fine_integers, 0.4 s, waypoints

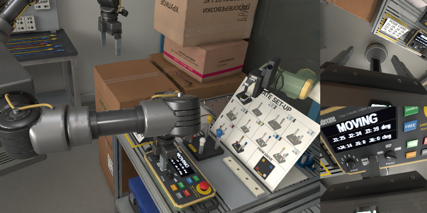R 529 -238 52, 1 0 -100, -20 -98 0, 0. L 551 189 376, 0 0 -100, 0 -100 0, 110. Base. Camera -45 -889 862, 54 65 -53, 79 -61 6
52881,-23850,5201,31250,-3172,84,0,55141,18889,37618,-31416,0,13,11000,0,0,0

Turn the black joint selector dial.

52896,-23852,5635,31254,-3174,110,4,55127,18890,37646,-31415,1,9,11000,2,0,-1
